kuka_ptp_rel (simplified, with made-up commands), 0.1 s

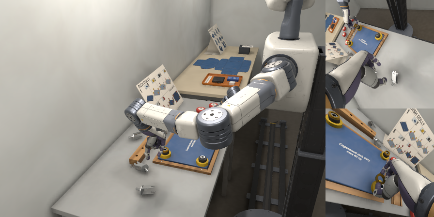R joints -4 21 -45 131 -19 -91 53, 354 -98 83, 0 -1 -100, 99 -13 0, 18, tips 17 25 106, 17 70 108, 6 45 65, -10 42 58, -21 41 53. L joints 66 64 -74 87 103 -85 -95, 492 379 184, 11 22 -97, 41 88 25, 28, tips 15 -17 124, 15 -76 125, 6 -44 74, -10 -40 66, -21 -39 59. Torso joints 799. Base. Camera 88 1218 847, 35 -83 -44, -93 -37 -4

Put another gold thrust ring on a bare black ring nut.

R: PTP_REL {A1 1.61, A2 -2.96, A3 -2.61, A4 -2.45, A5 -0.96, A6 -0.21, A7 -0.81}
R: GRIP(2.5)
L: PTP_REL {A1 -0.07, A2 -0.03, A3 -0.03, A4 -0.06, A5 -0.02, A6 0.08, A7 -0.06}
